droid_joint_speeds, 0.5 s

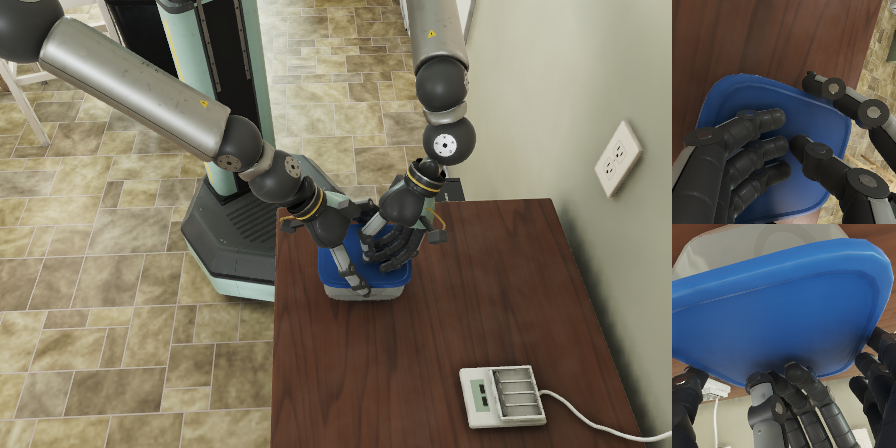R joints 85 36 -121 85 -19 0 5, 653 -110 75, 38 48 -79, -72 69 7, 121, tips 0 -73 145, 23 70 145, 0 66 147, -23 63 147. L joints 81 -8 -123 33 -34 39 -136, 672 -106 80, 1 -52 -85, -32 -81 49, 0, tips 0 14 145, 23 -8 145, 0 -4 143, -23 0 141. Torso joints 761. Camera 1019 -442 813, -48 35 -80, 59 81 0

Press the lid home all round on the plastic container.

[0.02, 0.02, 0.01, 0.04, -0.02, -0.01, 0.01, 0.04, 0.000, -0.014, -0.004, 0.000, 0.017, -0.005, 0.000, 0.000, 0.000, 0.000, 0.000, 0.000, 0.09, 0.09, 0.08, 0.19, -0.05, -0.08, 0.01, 0.83, 0.000, 0.000, 0.000, 0.000, -0.006, 0.002, 0.000, -0.016, 0.004, 0.000, -0.024, 0.005, 0.000]
